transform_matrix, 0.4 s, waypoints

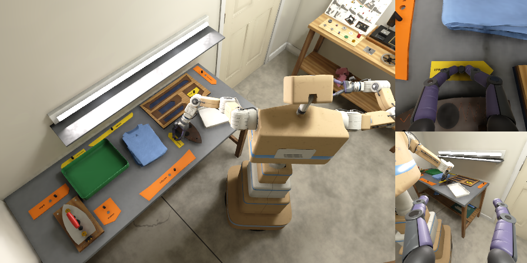R 368 -283 332, 9 98 -17, 99 -10 -4, 126, tips 0 -74 146, 0 74 147. L 167 651 22, -45 45 -77, 70 71 0, 11, tips 0 15 147, 0 -13 147. Base. Camera -779 470 1684, 51 2 -86, 3 -100 0
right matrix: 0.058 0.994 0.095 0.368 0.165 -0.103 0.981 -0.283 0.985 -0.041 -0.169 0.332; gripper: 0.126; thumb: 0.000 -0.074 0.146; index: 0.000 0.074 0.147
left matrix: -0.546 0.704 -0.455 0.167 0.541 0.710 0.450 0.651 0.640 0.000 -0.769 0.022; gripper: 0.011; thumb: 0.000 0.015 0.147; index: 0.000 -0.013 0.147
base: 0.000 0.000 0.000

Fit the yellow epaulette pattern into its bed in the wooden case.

right matrix: 0.057 0.994 0.095 0.368 0.165 -0.104 0.981 -0.282 0.985 -0.040 -0.170 0.332
left matrix: -0.538 0.708 -0.458 0.168 0.540 0.706 0.457 0.652 0.647 -0.001 -0.763 0.032; gripper: 0.000; thumb: 0.000 -0.009 0.133; index: 0.000 0.021 0.127
base: 0.000 0.000 0.001
